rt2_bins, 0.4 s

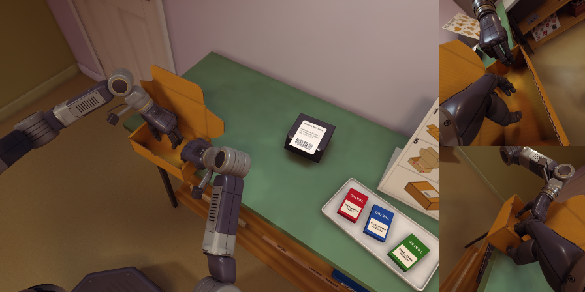R 557 -90 860, 22 21 -95, -1 98 21, 3, tips 16 44 121, 24 62 125, 7 63 124, -10 42 54, -22 42 51. L 575 47 856, 3 3 -100, -21 98 2, 44, tips 15 -17 125, 24 -76 126, 6 -76 125, -10 -40 66, -21 -39 59. Base. Camera 223 -454 1598, 47 37 -80, 59 -81 -3

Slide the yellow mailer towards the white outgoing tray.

0 128 128 128 127 128 128 255 128 128 128 128 128 128 128 128 128 128 128 128 128 128 128 128 128 128 127 128 128 137 128 128 128 128 128 128 128 128 128 128 128 128 128 128 128 142 81 127
